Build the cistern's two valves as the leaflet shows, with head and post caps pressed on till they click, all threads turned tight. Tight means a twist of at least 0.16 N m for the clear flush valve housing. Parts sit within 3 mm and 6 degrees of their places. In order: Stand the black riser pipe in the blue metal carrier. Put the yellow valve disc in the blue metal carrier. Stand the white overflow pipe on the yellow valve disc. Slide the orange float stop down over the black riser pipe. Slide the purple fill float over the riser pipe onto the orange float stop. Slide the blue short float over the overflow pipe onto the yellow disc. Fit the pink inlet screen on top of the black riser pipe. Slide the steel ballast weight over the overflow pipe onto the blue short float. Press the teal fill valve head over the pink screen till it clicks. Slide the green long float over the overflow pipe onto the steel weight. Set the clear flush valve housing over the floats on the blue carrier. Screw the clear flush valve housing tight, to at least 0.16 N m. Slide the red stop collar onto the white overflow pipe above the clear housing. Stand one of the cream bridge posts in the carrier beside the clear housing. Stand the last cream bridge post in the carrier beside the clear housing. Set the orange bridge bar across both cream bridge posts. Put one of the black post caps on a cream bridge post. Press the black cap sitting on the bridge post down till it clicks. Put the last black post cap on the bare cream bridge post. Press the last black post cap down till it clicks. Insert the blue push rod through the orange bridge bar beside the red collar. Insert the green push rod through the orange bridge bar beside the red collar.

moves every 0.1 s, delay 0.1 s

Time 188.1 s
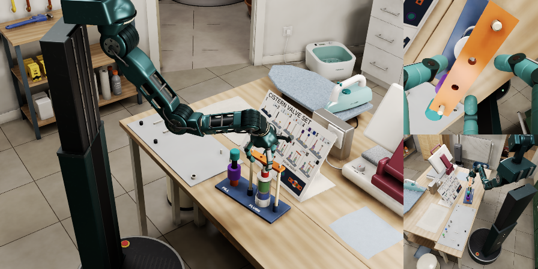C535 R551799631506600508428509431064t500460653i535520653m465520653e475757638

R482478517499494500500t500511500i490494500m510494500
R470481528499490500500t500512500i489494500m511494500
R459489539499486500500
R453497544499484500500t500505499i494496498m506496498
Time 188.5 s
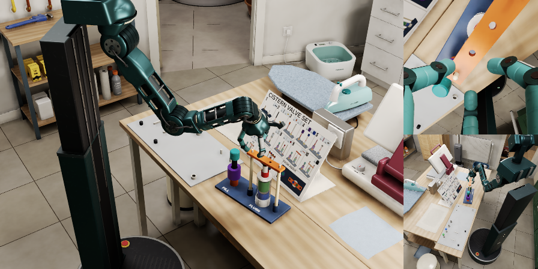C535 R542791640506600507436509424042t500471653i526515653m474515653e472761641

R452502545498483500500t500502500i498499500m503499500
R452505546499483500500t500502500i497498499m504498499
R452508545499483501500t500506498i491495497m509495497
R453511544499484501500t500501500i499499500m501499500
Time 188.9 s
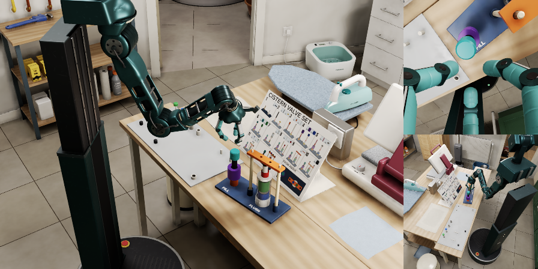C535 R521791659505600505457507410033t500475652i522513652m479512652e457769650

R453513545499484501500t500505498i494497498m506497498
R453515545499484501500t500498501i503502502m497502502
R454518543499484501500t500499501
R454520542499484501500
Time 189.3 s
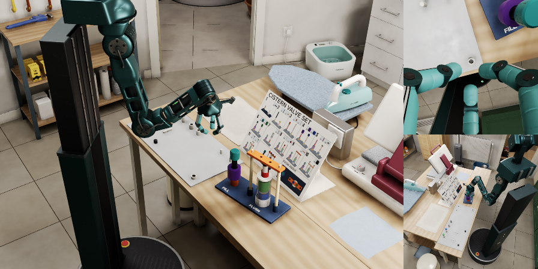C535 R501797679503600503480504402026t500478651i518511651m482510651e441774657

R455522542500484500500
R456524541500485500500
R457526541500485501500
R458528540500485501500
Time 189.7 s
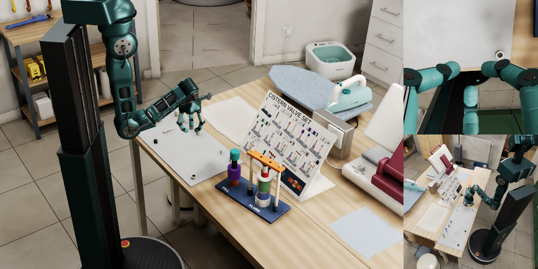C535 R481807697503600502503502400030t500476652i520512653m480512653e425775656

R458530540500486501500
R459532539500486501500
R459534539500486501500
R460536539500486501500
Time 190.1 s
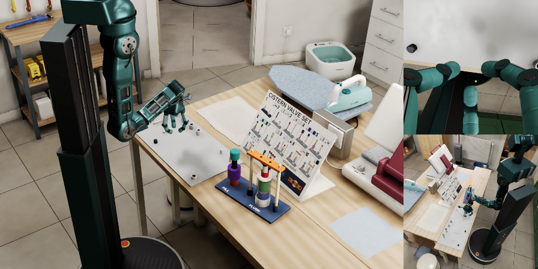C535 R463821714501600501525500403030t500476652i521512653m480512653e420775651

R461537538500487501500
R463535535501488501500
R467532532501489501500
R475527525501491501500
